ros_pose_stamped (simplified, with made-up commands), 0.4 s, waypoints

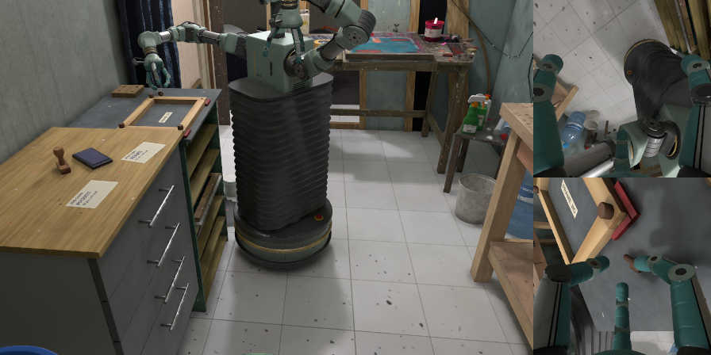R 465 -330 972, 19 68 -70, -40 -60 -69, 36, tips 0 -26 146, 22 13 147, -23 14 147. L 274 358 1211, 0 0 -100, 68 -74 0, 142, tips 0 82 147, 71 -41 147, -71 -41 147. Base. Camera 1270 1497 1599, -53 -68 -51, -78 62 -2
right_pose: {position: {x: 0.4648, y: -0.3299, z: 0.9717}, orientation: {x: -0.894, y: 0.229, z: -0.009, w: 0.385}}
right_gripper: {position: 0.0365}
right_thumb: {thumb_x: 0.0000, thumb_y: -0.0262, thumb_z: 0.1465}
right_index: {index_x: 0.0222, index_y: 0.0127, index_z: 0.1465}
right_middle: {middle_x: -0.0232, middle_y: 0.0135, middle_z: 0.1467}
left_pose: {position: {x: 0.2735, y: 0.3579, z: 1.2105}, orientation: {x: -0.932, y: -0.364, z: -0.002, w: 0.000}}
left_gripper: {position: 0.1421}
left_thumb: {thumb_x: 0.0000, thumb_y: 0.0820, thumb_z: 0.1466}
left_index: {index_x: 0.0711, index_y: -0.0410, index_z: 0.1465}
left_middle: {middle_x: -0.0711, middle_y: -0.0410, middle_z: 0.1465}
base: {forward: 0.0000, left: 0.0000, turn_left: 0.000}

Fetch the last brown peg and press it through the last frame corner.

right_pose: {position: {x: 0.4651, y: -0.3296, z: 0.9716}, orientation: {x: -0.856, y: 0.122, z: -0.063, w: 0.498}}
right_gripper: {position: 0.0364}
right_thumb: {thumb_x: 0.0000, thumb_y: -0.0267, thumb_z: 0.1465}
right_index: {index_x: 0.0224, index_y: 0.0127, index_z: 0.1461}
right_middle: {middle_x: -0.0233, middle_y: 0.0137, middle_z: 0.1466}
left_pose: {position: {x: 0.2734, y: 0.3579, z: 1.2105}, orientation: {x: -0.932, y: -0.364, z: -0.001, w: 0.000}}
